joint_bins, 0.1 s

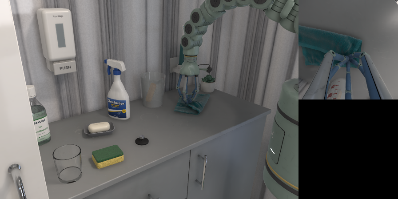R joints 46 22 -4 14 4 18 -80, 453 -369 50, 0 0 -100, 78 63 0, 2, tips 0 -4 189, 6 -2 192, 6 8 192, -5 7 192, -5 -2 191. Torso joints 250. Camera 354 778 535, 23 -89 -39, -97 -25 0

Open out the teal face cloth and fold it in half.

127 128 127 128 129 128 118 98 128 128 128 128 128 128 128 128 128 128 128 128 128 128 128 128
